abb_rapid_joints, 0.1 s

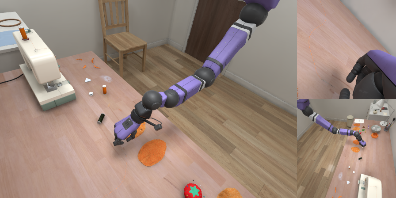R joints 9 43 56 22 -62 -15, 696 -162 48, -4 -9 -99, 95 -31 -1, 1, tips 18 33 104, 18 62 104, 6 36 87, -9 32 79, -18 33 71. Torso joints 267. Base. Camera 993 117 688, -62 -40 -68, -61 78 10
MoveAbsJ [8.9,42.6,56.3,21.6,-61.7,-15.5], vmax, fine, tool0;
g_MoveTo 0.9;
Set_thumb [17.8,33.4,103.6];
Set_index [18.4,62.3,104.0];
Set_middle [6.2,36.3,87.0];
Set_ring [-8.6,31.8,78.6];
Set_little [-18.2,32.6,70.6];
Set_torso [267.1];
Set_base [0.0,0.0,0.0];

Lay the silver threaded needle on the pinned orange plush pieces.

MoveAbsJ [8.4,47.2,47.6,23.6,-61.9,-17.1], vmax, fine, tool0;
g_MoveTo 1.1;
Set_thumb [17.8,33.2,103.7];
Set_index [18.3,62.7,104.1];
Set_middle [6.2,36.6,87.3];
Set_ring [-8.6,31.7,78.2];
Set_little [-17.8,32.9,71.0];
Set_base [0.0,-0.3,0.0];
